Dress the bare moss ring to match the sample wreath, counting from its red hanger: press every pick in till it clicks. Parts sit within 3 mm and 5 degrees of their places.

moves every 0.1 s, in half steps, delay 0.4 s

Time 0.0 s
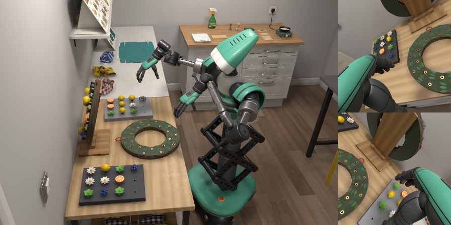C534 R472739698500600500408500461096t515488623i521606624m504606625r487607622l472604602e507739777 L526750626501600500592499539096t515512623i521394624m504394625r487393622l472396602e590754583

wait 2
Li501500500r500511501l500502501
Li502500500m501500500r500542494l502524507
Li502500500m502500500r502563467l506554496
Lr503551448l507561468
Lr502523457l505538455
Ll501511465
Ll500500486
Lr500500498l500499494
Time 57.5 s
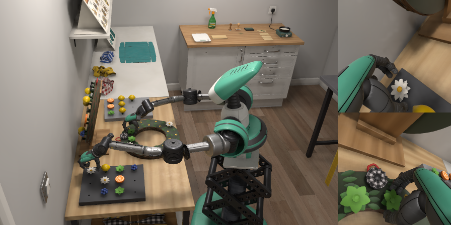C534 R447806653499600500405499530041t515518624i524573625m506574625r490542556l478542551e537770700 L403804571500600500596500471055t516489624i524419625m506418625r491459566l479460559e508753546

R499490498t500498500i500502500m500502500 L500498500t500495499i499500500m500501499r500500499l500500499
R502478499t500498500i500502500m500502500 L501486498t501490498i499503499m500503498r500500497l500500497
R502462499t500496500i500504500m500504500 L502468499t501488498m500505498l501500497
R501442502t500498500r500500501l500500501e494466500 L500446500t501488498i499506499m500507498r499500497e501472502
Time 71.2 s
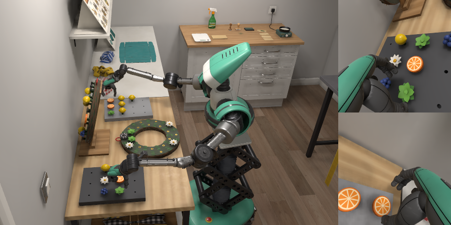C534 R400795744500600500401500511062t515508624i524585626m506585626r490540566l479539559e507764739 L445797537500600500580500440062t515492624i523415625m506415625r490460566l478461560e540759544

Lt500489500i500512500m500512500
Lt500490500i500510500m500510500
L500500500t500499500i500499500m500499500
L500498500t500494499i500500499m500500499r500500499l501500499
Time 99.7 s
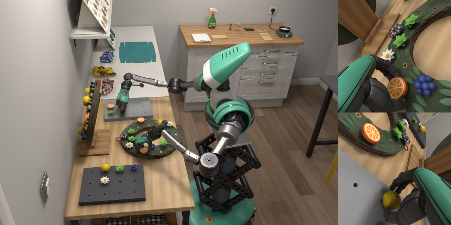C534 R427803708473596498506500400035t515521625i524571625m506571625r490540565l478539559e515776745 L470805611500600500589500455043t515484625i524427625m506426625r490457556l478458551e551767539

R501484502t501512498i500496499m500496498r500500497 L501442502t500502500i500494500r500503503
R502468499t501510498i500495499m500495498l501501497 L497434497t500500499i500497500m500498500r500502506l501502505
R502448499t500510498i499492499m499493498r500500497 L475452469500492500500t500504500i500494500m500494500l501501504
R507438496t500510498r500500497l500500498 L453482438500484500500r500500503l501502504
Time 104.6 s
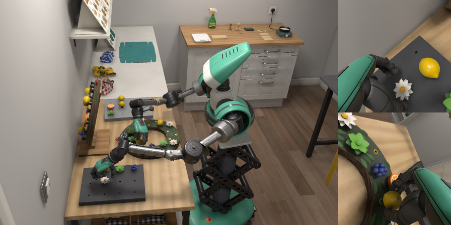C534 R463802622477596484555499416032t515522624i524569625m506569625r490543556l478542551e508782709 L423803553501600500600499506062t515492625i524415625m506415625r490460566l479461560e532761554

R500486500t500497500i500502500m500501500 L500500500t500500499i499501500m500500499
R500486500t500497500i500502500m500502500 L500498500t500494499i499501499m500500499r500500499l500500499
R502478499t500497500i500502500m500502500 L500486500t501489498i499503499m500502499r500500497l500500497
R502464499t500495500i500506500m500506500r500499501l500499501 L500468500t501488498i500505499m500504499l501500497
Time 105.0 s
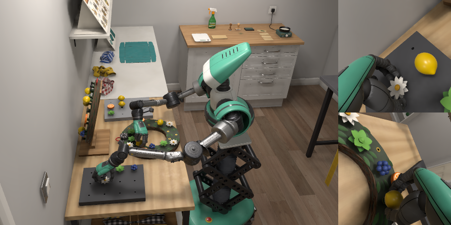C534 R463803622477596485555500416032t514523624i524568625m506569625r490543556l478542551e508782709 L423806553500600500600500506042t515484625i524426626m506426626r490460566l479461559e532762554

R502442499t500496500i500507500r500499502l501497503 L501448502t501488498i500507499m500507498r500500497
R497434505502502499500t500499500i500503500m500503500r500498506l500499504 L503434505r500500497l501499498
R481454530503512497500t500496500i500505500m500506500r500499504l500499503 L510432530500504500500i499508499l500500498
R461484558503524495500t501492500i500508500m500509500r500499507l500500505 L516440560500508500500r500500497l500500498
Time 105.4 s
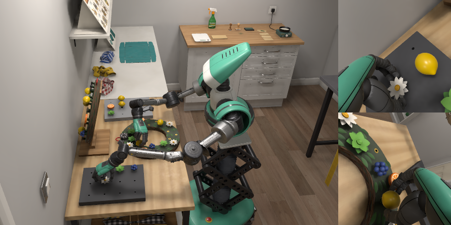C534 R463800622477596485555500416039t515519624i524572625m506572625r490543556l478542551e507781708 L423804553500600500600500506042t515483624i524426626m506426625r490460564l479461558e532761554

R446504578502534493500r500499505 L520452584500510500500m500506499r500500497l500500498
R444506585502536493500r500499503l501500504 L524462593500512500500
R444506585504536493500t500498500r500500502 L528482598500514500500r500499498l500499498e506498492
R443504583504536493500r500500501 L528496600502514499500
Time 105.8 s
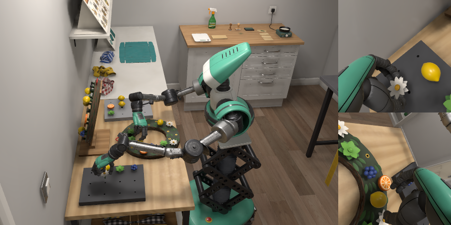C534 R461790626477597487550500413050t514515624i524579625m506579625r490541561l478540555e505776710 L425792557500600500600500504041t515482624i524426626m506426625r490460561l479460555e532757552

R443506581502536491500 L527504604501514498500
R441506584500536492500 L527506604501512498500r499499499l500499499
R442506586500536492500e502488539 L528506606500514500500
R442504586502536493500 L529508604500514500500
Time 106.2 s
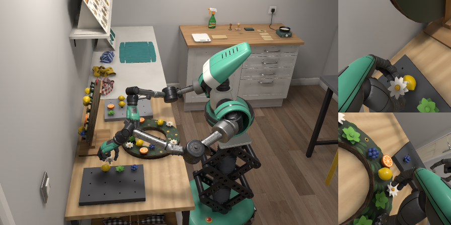C534 R449791643480598495527500404062t515508624i524585625m506585625r490540566l479539559e506776720 L430786576499600499600501495041t515483624i524427626m506427625r491460558l479460553e534757550

R443504583502536493500 L529508604502514499500r500499499
R443504583500536494500 L527506604502512499500e482504525
R444504585498536492500 L527506604500512500500e479502528
R444504585498538492500 L527506604500514500500e476502533
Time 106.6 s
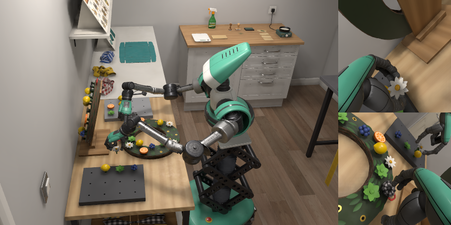C534 R437792661486599499501499400063t515508624i524585625m506585625r490540566l479539559e506774727 L436787597499600499599500486041t515483624i524427626m506427625r490459557l478458551e532760553

R444508585498538492500 L529508604501514498500
R441504584498536494500 L527506604502514499500
R443506583498536494500 L529506604500514500500
R445504581497534495500 L529506604500514500500
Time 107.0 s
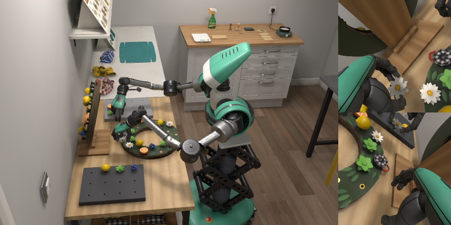C534 R426793678492600502475500403063t515508624i524585625m506585625r490540566l479539559e506771730 L442789618499600500597500477041t515483624i524427626m506427625r490458556l478458551e528761559

R456504567497528495500 L529506604500512500500
R467502548499520496500 L527506604502512499500e475498554
R481500524500512500500 L527506603500514500500
R492498508 L528506598500514500500
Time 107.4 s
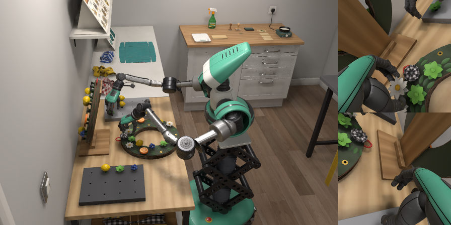C534 R414795696498600501451500413063t515508624i524585625m506585625r490540566l479539559e504764730 L448790639500600500595500468041t515483624i524427626m506427625r490458556l478458551e523762568

L524506583500510500500
L518502561502508499500
L509500533
hold
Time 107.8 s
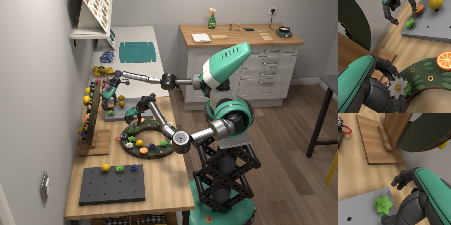C534 R408795705500600500440500420063t515508624i524585625m506585625r490540566l479539559e502760728 L454792661500600500591500459041t515483624i524427626m506427625r490458556l478458551e518762580

hold
hold
L504518499501500502500
L506534498
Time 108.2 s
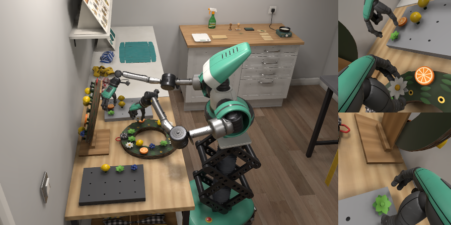C534 R408795705500600500440500420063t515508624i524585625m506585625r490540566l479539559e502760729 L457792672501600500589499455041t515483624i524427626m506427625r490458556l478458551e517763586

L503538497
L499526498
L498518499
L498514499
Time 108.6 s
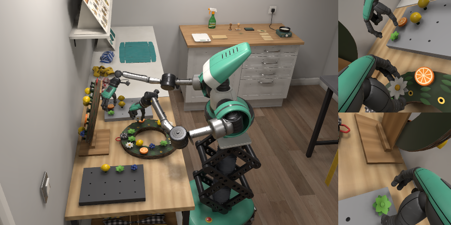C534 R408795705500600500440500420063t515508624i524585625m506585625r490540566l479539559e502760729 L457795671500600500589500455041t515483624i524427626m506427625r490458556l478458551e517765585

L495510497
L498508499
L498506501
L500504500
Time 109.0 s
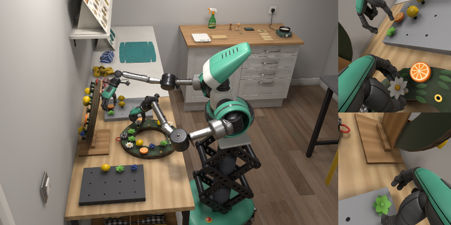C534 R408795705500600500440500420063t515508624i524585625m506585625r490540566l479539559e502760729 L457800671500600500589500455041t515483624i524427626m506427625r490458556l478458551e518767584

L500502500
hold
hold
hold
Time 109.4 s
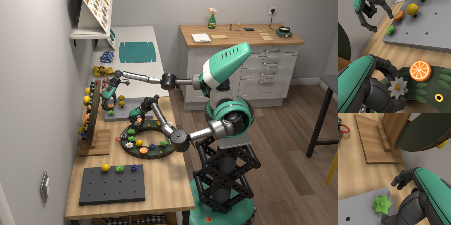C534 R408795705500600500440500420063t515508624i524585625m506585625r490540566l479539559e502760729 L456802671500600500589500455041t515483624i524427626m506427625r490458556l478458551e518767585

R501520502 L502510499
R501540502 L502518499e501500498
R501550502 L502526499
R500542500t500504500i500497500m500497500 L502522499
R500532500t500509500i500492500m500492500 L502516499
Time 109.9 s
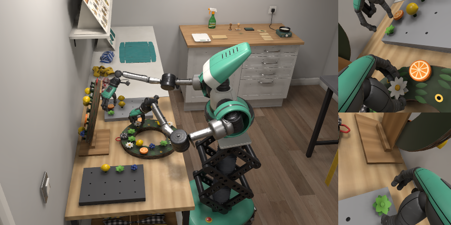C534 R408795705500600500440500420063t515508624i524585625m506585625r490540566l479539559e502760729 L456802671500600500589500455041t515483624i524427626m506427625r490458556l478458551e518768584

R500518500t500513500i500488500m500488500 L501512498498500499500t501491499i499505499m500504499
Rt500512500i500488500m500488500 L499506498t500497500i500502500m500501500
R498502501t500510500i500490500m500489500 L499498498t500501500i500499500m500499500
Rt500500499i500499500m500500499 Lt500502500i500499500m500499500
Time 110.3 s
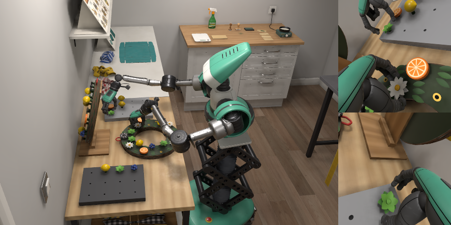C534 R408805705500600500440500420059t515510624i524584625m506584625r490540566l479539559e503763728 L457805671499600501589501455041t515483624i524427626m506427625r490458556l478458551e519768584

R500498500t500506499i499499499m500499499r500500499l500500499 L502494499t500502500i500498500m500498500
R500486500t501511498i499498499m500498498r500500497l500500497 L502480499t500502500i500498500m500498500
R500470500t501512499i499496499m500496499 L500462500t500503500i500497500m500497500
R500446500t501512498i499494499m500494498r500500497 L500442500t500501500i500497500m500497500r500500501
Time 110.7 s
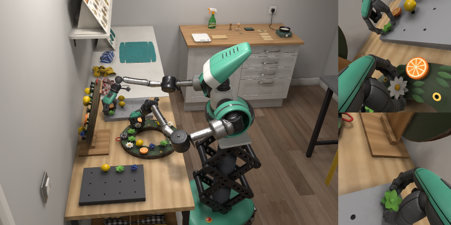C534 R408806705500600500440500420042t515517625i524573626m506574626r490540566l479539559e503764728 L457805671500600500589500455043t515484624i524426626m506426625r490458556l478458551e518768584

R506436498i499493499r500500497l501501498 L499434496i500497500m500497500r500502503l500502504
R530452488500498500500m500493499l501501498 L492452469498504501500t500505500i499492500m500492500r500502506l500501503
R556478477500496500500r500500497l501501498 L480480441497508503500l501502504
R576494468499494498500r500500497l500500498e541562562 L472498418495512503500l501501505
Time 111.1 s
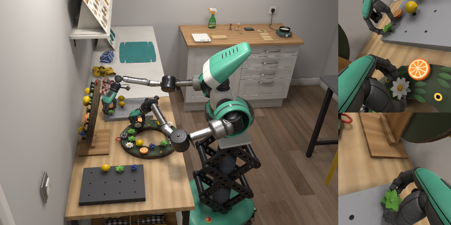C534 R408802705500600500440500420042t515518624i524574625m506575625r490540563l479539557e503762728 L457800671500600500589500455049t515487624i524423626m507423625r490458556l478458551e518765584

R589494462499492498500 L470500409493514504500r500500502e518494442
R597494460499492498500t500512498m500494498r500501497l500500498 L468500401493516504500r500500502e520492441
R600492457499492498500 L467498399493516504500r500500502e523494446
R600494457499492498500 L467502397493516504500r500500502l500500501e524496450
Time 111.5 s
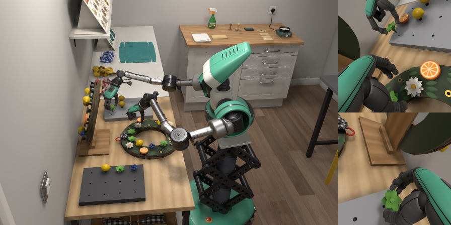C534 R416794702499600500441500419041t515518624i524574625m506574625r490540560l479541554e508769737 L454793663498600498587500451061t515491624i524415626m507415625r490460562l479460555e519763578

R598494458499492498500r499501499l500501499 L465500400493514506500r500500502
R599496460499492498500 L465502398493514506500
R598496458499492498500 L467500399493516504500
R598498458499492498500r500502499 L467500397493516504500
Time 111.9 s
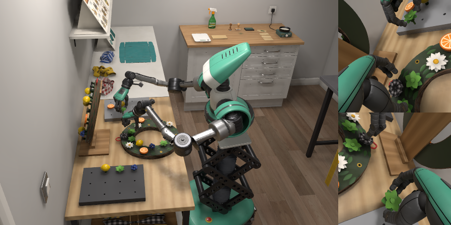C534 R435793693499600501446500416041t515518624i524573625m506574625r491541557l479540552e517777747 L447793643495600493581500442062t515492624i523414626m507415625r490460564l479461559e523762567

R598500458499492498500 L467500399493514506500
R588500465499492498500 L467500399493514506500
R567500472499494496500 L467500399493516506500
R541500483 L465500398494516508500
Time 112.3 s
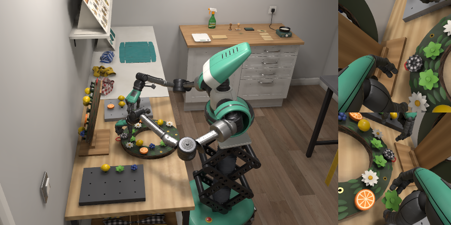C534 R455792685499600501450500413041t515518624i524573625m506574625r490542556l478541551e525781753 L439793622491599490574500433062t515492624i523414626m507415625r490460566l479461560e527761560

R518502491499498498500 L465502398494516508500
L467502399493514506500
R500500500 L468500401493514506500
L473500412495514505500
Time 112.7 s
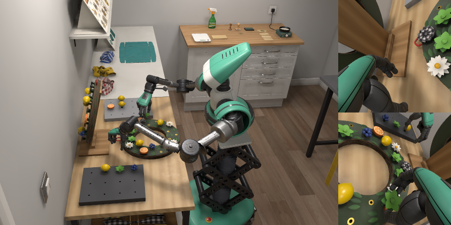C534 R471792678500600500454500411041t515518624i524573625m506574625r490543556l478541551e528783756 L432793601485598487566500425062t515492624i523414626m507415625r490460566l479461560e529761556

L478500431495512505500
L485500458
hold
hold
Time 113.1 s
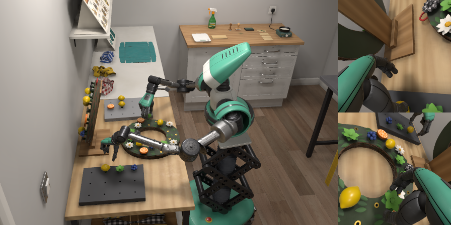C534 R472792678500600500455500411041t515518624i524573625m506574625r490543556l478541551e529783756 L424793580480597485558500419062t515492624i523414626m507415625r490460566l479461560e527759558

R502502499
R508518500
R513536501
R511538501
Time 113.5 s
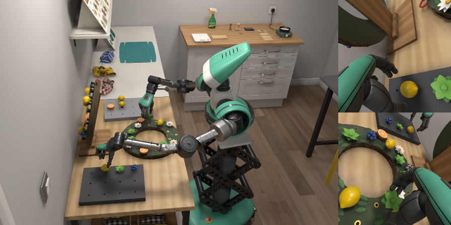C534 R472792678500600500455500411041t515518624i524573625m506574625r490543556l478541551e529783756 L422793573477596485555500416062t515492624i523414626m507415625r490460566l479461560e526757560

R504528501 L502498499
R498520499
R495516497
R495510497
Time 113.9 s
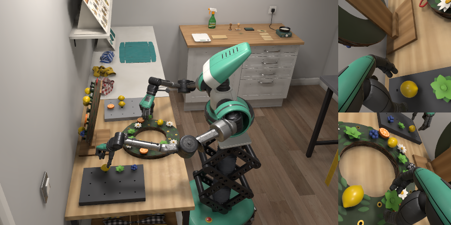C534 R474797678500600500455500411041t515518624i524573625m506574625r490543556l478541551e532785758 L422793573477596485555500416062t515492624i523414626m507415625r490460566l479461560e526757560

R496506499
R498506501
hold
R502504499
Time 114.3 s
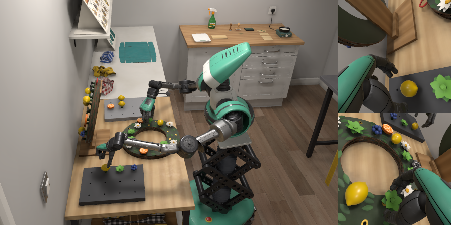C534 R473801677500600500455500411041t515518624i524573625m506574625r490543556l478541551e533786758 L422793573477596485555500416062t515492624i523414626m507415625r490460566l479461560e526757560

hold
hold
hold
R502508501 L500514500
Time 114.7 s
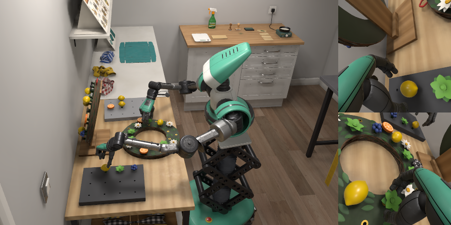C534 R473802677500600500455500411041t515518624i524573625m506574625r490543556l478541551e533786758 L422793573477596485555500416062t515492624i523414626m507415625r490460566l479461560e526757560

R502518501 L502528499
R502524501 L502540499e505512497
R500524500 L500538500t500496500i500502500m500503500
R500516500 L500528500t500491500i500507500m500508500
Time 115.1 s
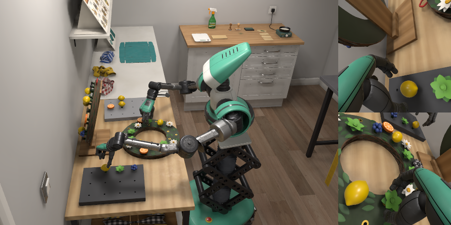C534 R473803677500600500455500411041t515518624i524573625m506574625r490543556l478541551e533786758 L422794573477596485555500416062t515492624i523414626m507415625r490460566l479461560e526757560

Rt499509499i500496499m501496499 L500518500t500487500i500511500m500512500
R501504502t500503500i500499500m500499500 Lt500488500i500511500m500512500
R501498502t501500500i500501500m500501500 Lt500490500i500512500m500512500
R501496502t500499500i500502500m500501500 Lt500491500i500513500m500512500
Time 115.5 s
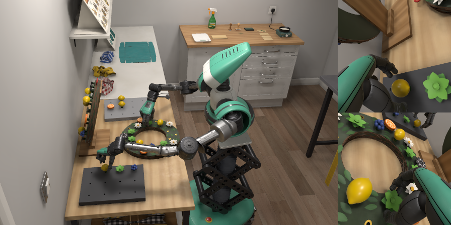C534 R473806677499600500455500411041t515518624i524573625m506574625r490543556l478541551e535787758 L422801573477596485555500416056t515488624i523417626m507418625r490460566l479461560e527760560

R501494502t500498500i500502500m500502500 Lt500501500i500501500m500500499
R500480500t500498500i500502500m500502500 Lt500496499i500499499m500500499r500500499l500500499
R500462500t500497500i499503500m500503500 L500498500t501490497i499500498m499501498r500500497l500500497
R500442500t500498500 L500486500l501500497
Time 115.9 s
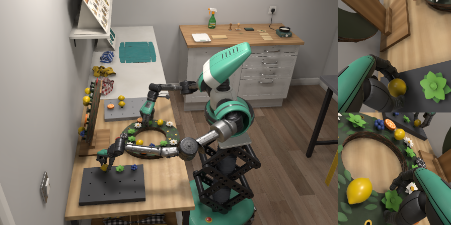C534 R473805677500600500455500411044t515516624i524575625m506576625r490543556l478541551e534787758 L422802573477596485555500416033t515478625i524431626m507431626r490460566l479461560e527760560

R497434503i500504500m500502500r500498504l500499502 L501468502t500493499i500505500m500506499r500500497
R474452526501494504500t500494500i500508500m500507500r500499503l500498505 L501448502i500505500r500500497l501499497
R450482553504490507500r500498507l500499504 L505438505500502500500
R434498571504486509500i500504500r500499504 L534448520500512500500t500492499m500504499r500500497l500500498
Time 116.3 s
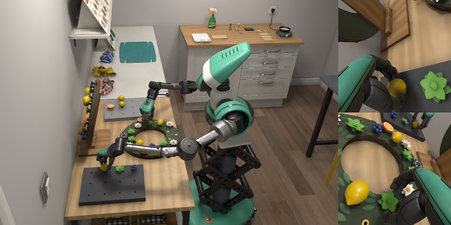C534 R473799678500600500455500411050t515514624i523578625m506579625r490543556l478541551e532785758 L422802573477596485555500416032t516476624i523429625m506429625r490460563l479461557e527760560

R429502575505486511500r500500504l500500502 L565470537500524500500r500500497l500500498
R427500575505484513500r500500502 L589486547500530500500e558520437
R427500575504484514500r500500502 L596492549502532499500t500490498m500505498r500499498l500499498e558516444
R427500575503484512500r500500502l501500502 L597496553502534499500t500489498i499504499e554514453
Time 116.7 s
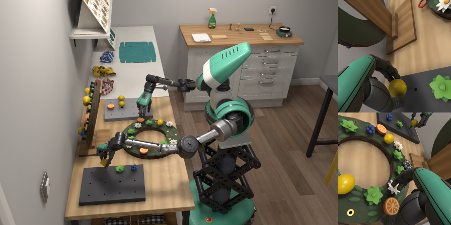C534 R464793687496600502460500408062t515509624i523585625m506585625r490541562l478540556e530781758 L424791575476596485552500415032t515478624i524431626m506431626r490460560l479460554e528757558

R427500575503486512500r500500502 L597498555501534498500i499505499m500506498
R429500575505486513500r500499501 L597500555499534498500r499499499l500499499
R427502575505486513500r500499501l500499501 L597500553501534498500
R429502575504484514500 L597500553501534498500t500489497r500499499
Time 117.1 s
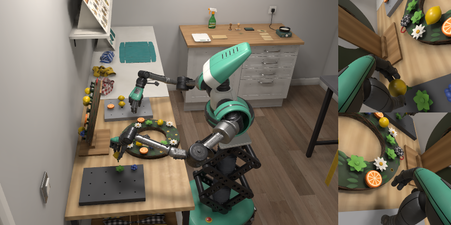C534 R449793702487599503471500404063t515508624i524585625m506586625r490541565l478540557e527778758 L443789584473596491532500405032t515478624i524431626m507431625r490459558l479459552e539761546

R430500572504486514500 L597500553501534498500
R442500561503488512500 L595500554501534498500e534498481
R458500544502492508500 L597500555501534498500r499498499
R477500523 L597500555501534498500
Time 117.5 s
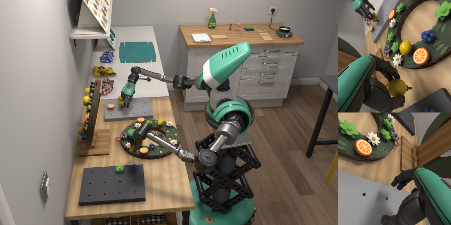C534 R434793718479598504482500402063t515508624i524585625m506586625r490540566l479539559e521774755 L463788595472596497510500400032t515477624i523431626m507431625r490459557l478459551e549763539

R492500508 L594502552499534498500
L577502542499528498500
R502500499501500502500 L556502533501520498500
L530500519
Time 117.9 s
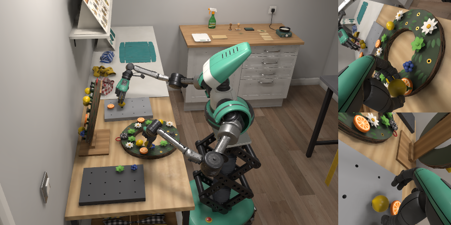C534 R424793727473596503488499401063t515508624i524585625m506586625r490540566l478539559e516769750 L482788606472596504486500401031t515477624i523431626m507431625r490457556l478458551e556763536

L512500507502504499500t500492499i500503499m500504499
R500498500
hold
L500500500499500498500t501492499
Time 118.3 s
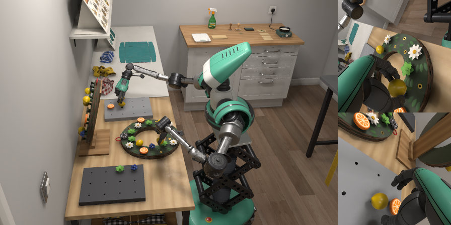C534 R424794727472596503488500401063t515508624i524585625m506586625r490540566l478539559e516769751 L495789613473596508472500404031t515477624i523431626m507431625r489457556l478458551e558763535

hold
L499510498
L503528495
L502538493
